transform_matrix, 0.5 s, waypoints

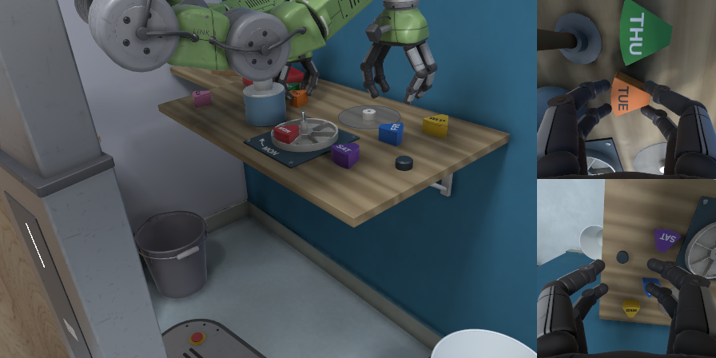R 425 -315 167, 0 0 -100, 0 100 0, 53, tips 18 -35 146, 18 34 147, -18 34 147, -18 -34 147. L 613 106 38, 0 0 -100, 93 -36 0, 42, tips 18 29 146, 18 -29 146, -18 -28 147, -18 28 146. Base. Camera -315 -739 463, 59 64 -49, 70 -71 -9
right matrix: -1.000 0.000 -0.002 0.425 0.000 1.000 0.001 -0.315 0.002 0.001 -1.000 0.167; gripper: 0.053; thumb: 0.018 -0.035 0.146; index: 0.018 0.034 0.147; middle: -0.018 0.034 0.147; ring: -0.018 -0.034 0.147
left matrix: 0.363 0.932 0.001 0.613 0.932 -0.363 0.002 0.106 0.003 0.000 -1.000 0.038; gripper: 0.042; thumb: 0.018 0.029 0.146; index: 0.018 -0.029 0.146; middle: -0.018 -0.028 0.147; ring: -0.018 0.028 0.146
base: 0.000 0.000 0.000

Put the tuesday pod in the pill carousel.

right thumb: 0.018 -0.034 0.146; index: 0.018 0.035 0.147; middle: -0.018 0.035 0.147; ring: -0.018 -0.035 0.147
left matrix: 0.362 0.932 0.003 0.612 0.932 -0.362 0.001 0.106 0.003 0.002 -1.000 0.034; gripper: 0.018; thumb: 0.018 0.019 0.145; index: 0.018 -0.015 0.144; middle: -0.018 -0.014 0.144; ring: -0.018 0.015 0.144
